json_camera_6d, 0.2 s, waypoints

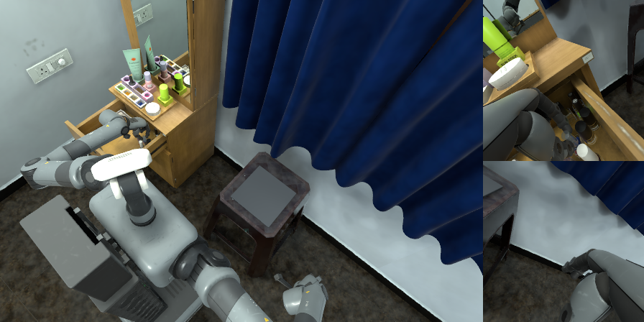R 227 478 1187, -12 50 86, 84 -41 35, 96, tips 17 -13 122, 29 106 123, 6 107 125, -18 107 121. L -476 -120 1519, -2 56 83, -66 62 -44, 0, tips 16 -34 123, 24 -58 124, 6 -44 72, -13 -40 64. Base. Camera 1365, 11 -50 -86
{"right": {"position": [0.227, 0.478, 1.187], "rotation": [-0.529, -0.762, 0.373, 0.841, -0.411, 0.353], "gripper": 0.096, "thumb": [0.017, -0.013, 0.122], "index": [0.029, 0.106, 0.123], "middle": [0.006, 0.107, 0.125], "ring": [-0.018, 0.107, 0.121]}, "left": {"position": [-0.476, -0.120, 1.519], "rotation": [0.753, 0.553, -0.356, -0.657, 0.615, -0.436], "gripper": 0.000, "thumb": [0.016, -0.034, 0.123], "index": [0.024, -0.058, 0.124], "middle": [0.006, -0.044, 0.072], "ring": [-0.013, -0.040, 0.064]}, "base": [0.000, 0.000, 0.000]}

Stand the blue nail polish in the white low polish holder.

{"right": {"position": [0.227, 0.478, 1.187], "rotation": [-0.529, -0.762, 0.373, 0.841, -0.411, 0.353], "gripper": 0.096, "thumb": [0.017, -0.013, 0.122], "index": [0.029, 0.106, 0.124], "middle": [0.006, 0.107, 0.125], "ring": [-0.018, 0.107, 0.121]}, "left": {"position": [-0.475, -0.121, 1.518], "rotation": [0.753, 0.553, -0.356, -0.657, 0.615, -0.435], "gripper": 0.000, "thumb": [0.018, -0.042, 0.121], "index": [0.023, -0.050, 0.122], "middle": [0.006, -0.044, 0.069], "ring": [-0.013, -0.040, 0.061]}, "base": [0.000, 0.000, 0.000]}
